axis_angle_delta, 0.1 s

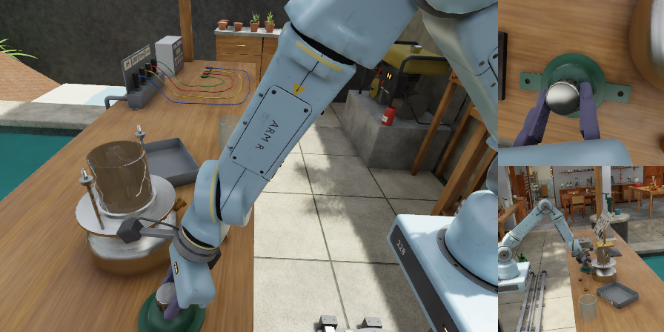R 617 77 51, 46 17 -87, 37 -93 1, 36. Base. Camera 504 343 460, -1 -84 -55, -100 -2 5

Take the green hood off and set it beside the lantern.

position: 0.0 -0.1 0.0; gripper: 5.2
base: 0.0 0.0 0.0
